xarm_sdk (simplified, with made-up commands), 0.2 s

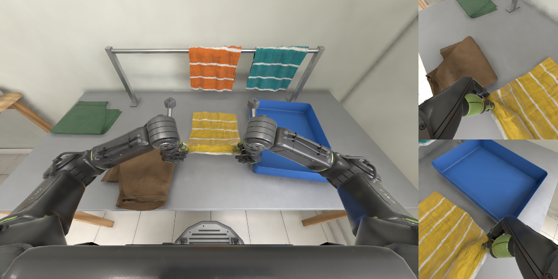R 402 -107 118, 29 52 -80, 16 -85 -50, 0, tips 16 42 125, 22 52 126, 6 47 125, -13 47 122, -28 49 110. L 405 95 118, 28 -53 -80, -19 -85 49, 0, tips 16 -44 125, 23 -55 127, 3 -43 123, -13 -47 121, -27 -48 110. Base. Head 0 52. Camera 97 0 576, 61 0 -79, 0 -100 0
right.set_servo_cartesian([402.4, -107.2, 117.7, -148.2, -19.2, -0.7])
right.set_gripper_position(0)
right.move_thumb(16.2, 42.2, 124.6)
right.move_index(21.7, 51.5, 126.0)
right.move_middle(5.6, 47.2, 125.5)
right.move_ring(-12.8, 47.4, 122.0)
right.move_little(-27.9, 49.1, 109.5)
left.set_servo_cartesian([404.9, 94.6, 117.6, 148.5, -19.5, -0.9])
left.set_gripper_position(0)
left.move_thumb(16.3, -44.3, 125.3)
left.move_index(23.0, -55.3, 127.1)
left.move_middle(3.5, -43.1, 122.8)
left.move_ring(-12.6, -47.3, 121.5)
left.move_little(-27.1, -48.4, 109.5)
base.move(0.0, 0.0, 0.0)
head.move(0.0, 52.0)

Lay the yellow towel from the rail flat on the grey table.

right.set_servo_cartesian([376.2, -108.3, 102.6, -149.3, -16.6, -0.4])
right.move_thumb(20.4, 79.9, 102.6)
right.move_index(18.6, 28.8, 115.0)
right.move_middle(4.9, 36.3, 119.2)
right.move_little(-27.5, 49.7, 108.8)
left.set_servo_cartesian([379.2, 95.8, 102.4, 149.5, -16.7, -0.7])
left.move_thumb(20.3, -85.2, 102.5)
left.move_index(17.9, -26.5, 113.0)
left.move_middle(5.4, -37.6, 118.8)
left.move_little(-27.0, -48.4, 109.5)
